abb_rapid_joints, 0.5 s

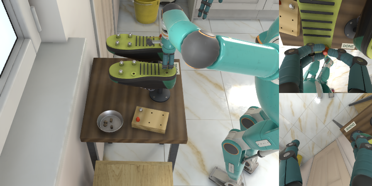R joints 115 44 -64 104 103 -100 -2, 420 -17 260, 0 0 -100, 0 100 0, 126, tips 0 -75 146, 12 74 147, -12 74 147. L joints -42 129 59 115 -72 70 -3, 409 304 164, 0 0 -100, 65 -76 0, 4, tips 0 13 130, 12 -9 131, -12 -9 131. Torso joints 425. Base. Camera -38 994 971, 41 -48 -77, -76 -65 1
T_ROB_R: MoveAbsJ [115.3,43.7,-64.4,104.0,103.3,-99.5,-2.2], vmax, fine, tool0;
T_ROB_R: g_MoveTo 126.1;
T_ROB_R: Set_thumb [0.0,-74.9,145.6];
T_ROB_R: Set_index [11.5,73.6,146.7];
T_ROB_R: Set_middle [-11.5,73.6,146.7];
T_ROB_L: MoveAbsJ [-41.8,128.8,59.1,115.0,-71.6,69.9,-2.5], vmax, fine, tool0;
T_ROB_L: g_MoveTo 4.4;
T_ROB_L: Set_thumb [0.0,12.8,130.5];
T_ROB_L: Set_index [11.5,-8.9,131.0];
T_ROB_L: Set_middle [-11.5,-8.5,131.3];
Set_torso [424.8];
Set_base [0.0,0.0,0.0];

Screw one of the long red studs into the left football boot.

T_ROB_R: MoveAbsJ [115.2,43.7,-64.5,104.0,103.2,-99.5,-2.3], vmax, fine, tool0;
T_ROB_L: MoveAbsJ [-44.3,128.3,61.8,115.2,-72.4,70.5,-65.8], vmax, fine, tool0;
T_ROB_L: g_MoveTo 0.0;
T_ROB_L: Set_thumb [0.0,5.9,127.2];
T_ROB_L: Set_index [11.5,-2.3,127.1];
T_ROB_L: Set_middle [-11.5,-2.4,127.3];
Set_base [-0.1,0.0,0.0];
